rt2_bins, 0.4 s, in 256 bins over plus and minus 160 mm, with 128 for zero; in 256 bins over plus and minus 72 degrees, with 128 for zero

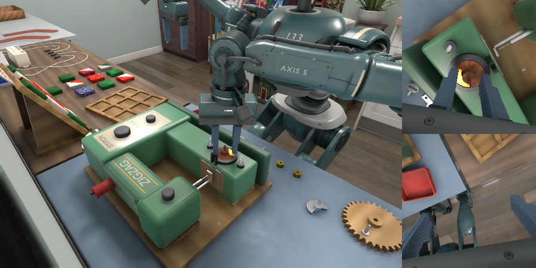R 347 -230 236, 0 0 -100, 0 -100 0, 110. L 455 202 125, 0 0 -100, 84 -54 0, 30. Base. Camera 723 543 471, -42 -69 -58, -85 53 -1

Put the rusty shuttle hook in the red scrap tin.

0 128 128 128 128 128 128 0 128 128 126 128 128 128 185 128 128 128
